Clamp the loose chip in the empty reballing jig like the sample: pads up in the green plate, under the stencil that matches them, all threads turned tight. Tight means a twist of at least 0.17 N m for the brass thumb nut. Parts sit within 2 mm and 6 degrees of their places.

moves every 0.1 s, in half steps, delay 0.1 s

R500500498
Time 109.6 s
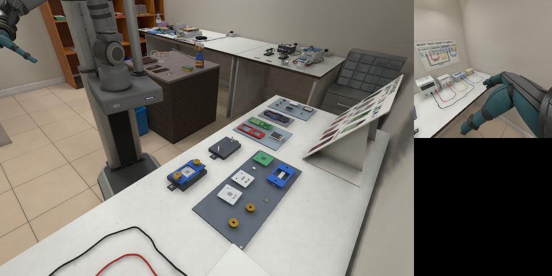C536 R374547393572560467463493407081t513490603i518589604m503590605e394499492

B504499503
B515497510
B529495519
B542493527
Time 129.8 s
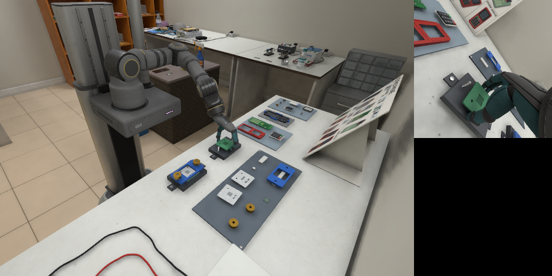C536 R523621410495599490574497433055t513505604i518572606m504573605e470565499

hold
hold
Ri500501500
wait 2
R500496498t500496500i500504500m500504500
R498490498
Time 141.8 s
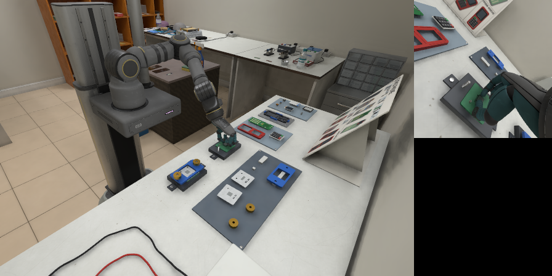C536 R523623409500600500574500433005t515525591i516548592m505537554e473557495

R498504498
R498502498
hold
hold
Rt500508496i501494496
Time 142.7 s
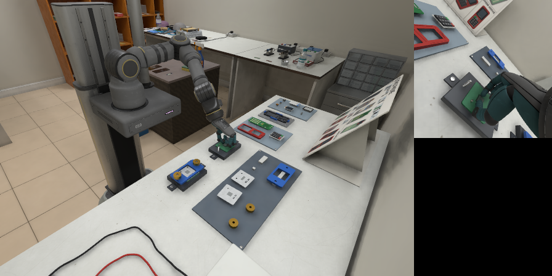C536 R523624409500600500574500433005t515525591i515548592m505537554e473557495

Rt500497500i500503500
Ri499506500m500500503
Rt500500499m500500505
Rt500502499m500500505
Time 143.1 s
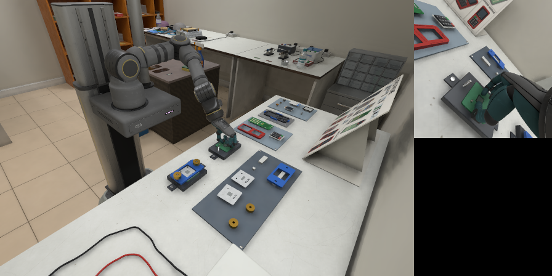C536 R523624409500600500574500433010t515522591i515552592m505537556e473557495

R498496498m500500505
R498486498t500501500
R498476498
R497464495
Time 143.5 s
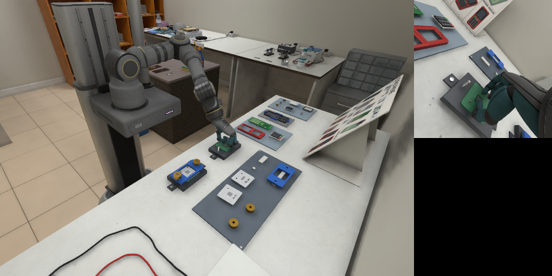C536 R523622409500600500574500433009t514524590i515555592m505537562e473556495

R495458493e496486501
R494460491
R494468491
R495480493
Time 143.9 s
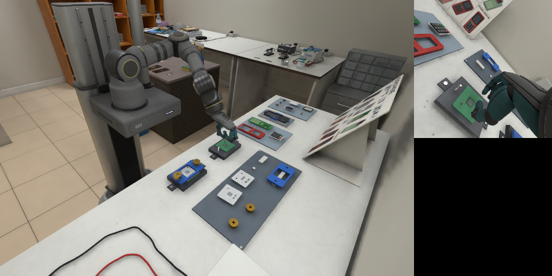C536 R522616408500600500574500433009t514524590i515555592m505537562e473554495

R497490495m500500501
hold
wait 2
Rt500498504i500504505m499500504
Rt500489511i500514512m499503518
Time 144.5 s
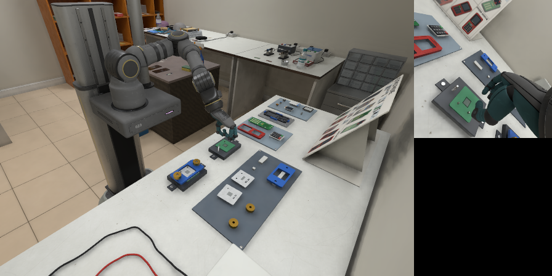C536 R522614408500600500574500433009t514524590i515555592m506537563e472553495

Rt501476513i502525512m498521535
Rt500473509i503528506m500541536
Rt499477502i504517501m501548522
Rt498487499i504506500m502530507
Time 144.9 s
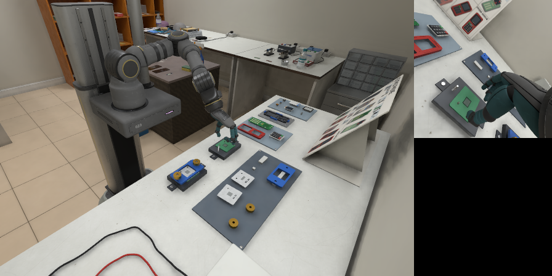C536 R522614408500600500574500433064t515498605i516584605m504564603e472553495

Ri503503499m501517500
hold
hold
R498492475500498498500t500503501i500494501m500495500
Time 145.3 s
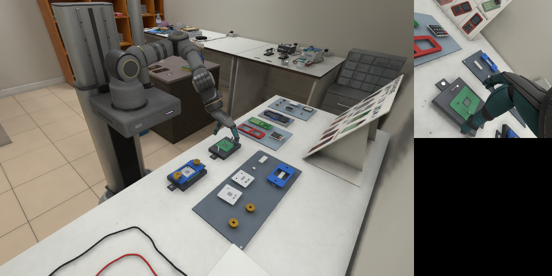C536 R522614408500600500574500433081t513490603i520588604m505588605e472553495

R499488451t500508501i500491501m500493500
R499488418500496498500t500510501i500492501
R501494394498496500500t500506500i500496500m500495500e554506414
R498498378498494500500t499500500m500499500e558512397
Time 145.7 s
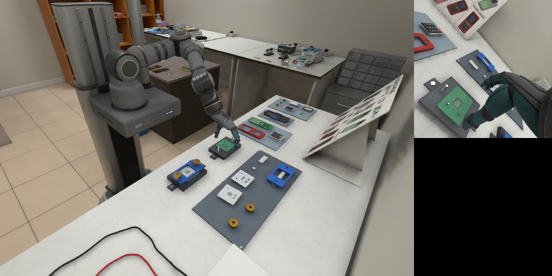C536 R522613401500600500575500434073t513497605i520580605m505583605e476552489

R498500369498494498500t500505501i500496501m500496501e552512383
R498500367498494498500t500502500i500499500m500498500e542512380
R498500369498494498500t500501500m500498500e531510376
R498498378498494498500i500501500e520512382
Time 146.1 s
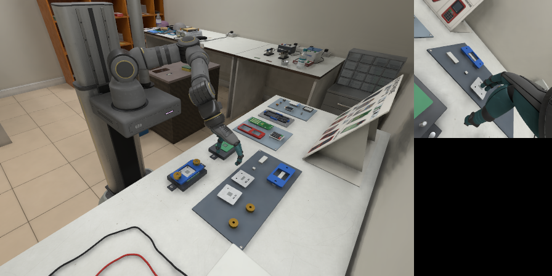C536 R522613376501600499577499437065t513501605i520577605m505579605e487554464

R498500390
R499502408498496498500
R497506426
R499510449
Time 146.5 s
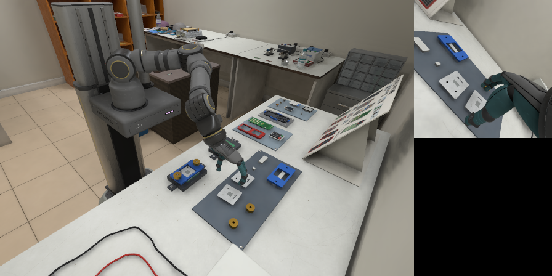C536 R521613359501600499579499439066t513500605i520578606m505579605e488556450

R500516467
hold
hold
hold
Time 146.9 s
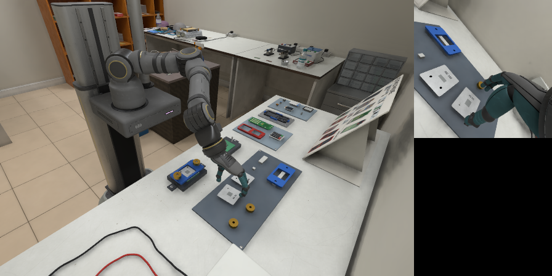C536 R521615352502600499579498439066t513500605i520578606m505579605e488557443

R498500500
hold
hold
R502516500
R502530502500498500500
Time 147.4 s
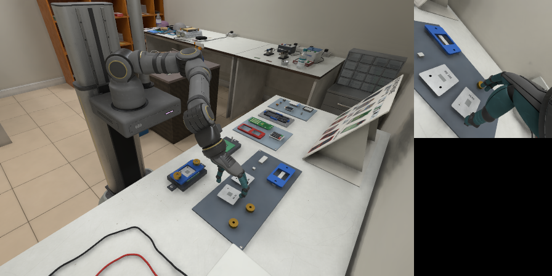C536 R521615352502600499579498439066t513500605i520578606m505579605e488557443

R502540502e502524500
R502536500
R500530500
R500522498
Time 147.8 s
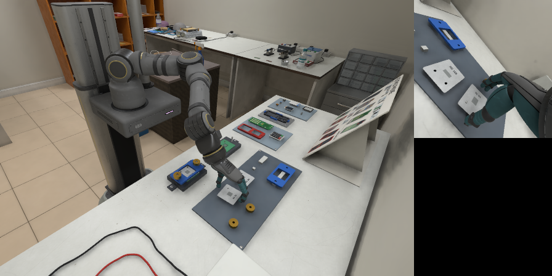C536 R522622352502600499580498440066t513500605i520578606m505579605e488561442

hold
hold
hold
R498500500t500501500i500498500m500497500
Rt500507500i500496500m500495500
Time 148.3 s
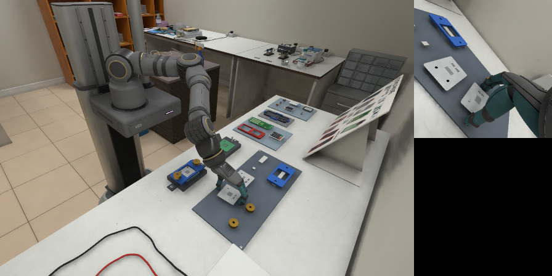C536 R522624352502600499580498440066t513500605i520578606m505579605e488562442

Rt500509500m500495500
R500500500t500503500i500496500m500495500
Rt500503500i500496500m500495500
Rt500503500i500496500
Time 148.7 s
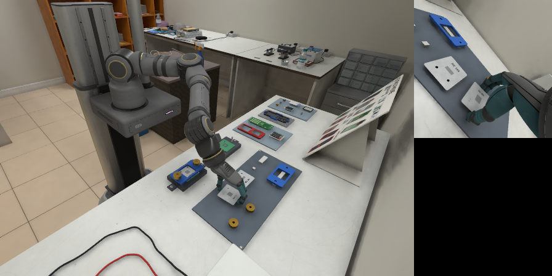C536 R522624352502600499580498440055t513506605i520573606m505573605e488562442

Rt500501500i500501500m501500500
Rm500501500
hold
R500494500i500499500m500499500
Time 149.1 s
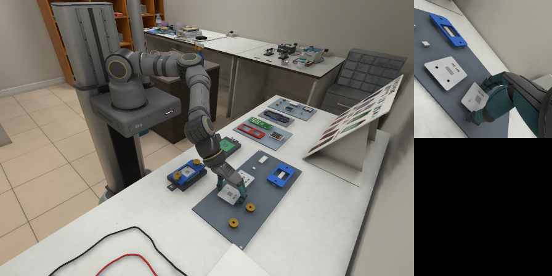C536 R522624352502600499580498440055t512506605i520573606m505573605e488562442

R500488500i500499500
R498470500
R497454504t500502500
R499444526500502500500
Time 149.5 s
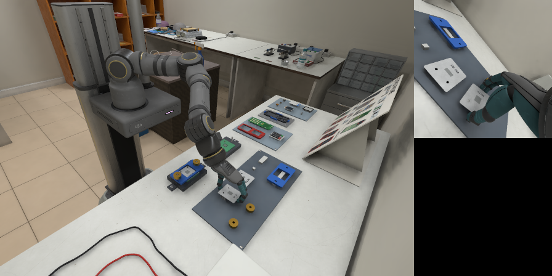C536 R522621353502600499580498440055t512506605i520573606m505572605e488559443

R500446557500504500500e503472564
R501462592500506500500m500499500e500476598
R501480616502506500500i500499500m500499500e492480619
R500492610t500499500i500501500e486484607
